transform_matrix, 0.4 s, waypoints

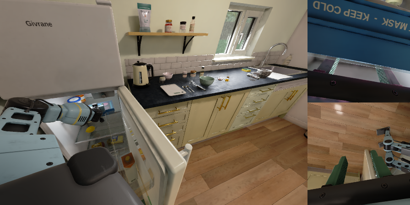R 315 -425 447, 0 11 -99, -100 7 1, 50. L 399 866 333, 37 90 -24, -92 38 1, 69. Base. Head 41 32. Camera 183 60 799, 64 56 -53, 66 -75 0
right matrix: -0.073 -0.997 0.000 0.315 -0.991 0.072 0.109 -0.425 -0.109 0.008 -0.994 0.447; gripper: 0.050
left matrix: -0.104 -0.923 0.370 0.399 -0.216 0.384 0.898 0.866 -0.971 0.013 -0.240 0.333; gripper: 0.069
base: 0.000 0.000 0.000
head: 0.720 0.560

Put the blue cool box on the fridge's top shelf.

right matrix: -0.073 -0.997 0.000 0.315 -0.991 0.072 0.110 -0.425 -0.110 0.008 -0.994 0.447
left matrix: -0.130 -0.875 0.466 0.451 -0.207 0.483 0.851 0.910 -0.970 0.014 -0.244 0.331; gripper: 0.060
head: 0.721 0.560
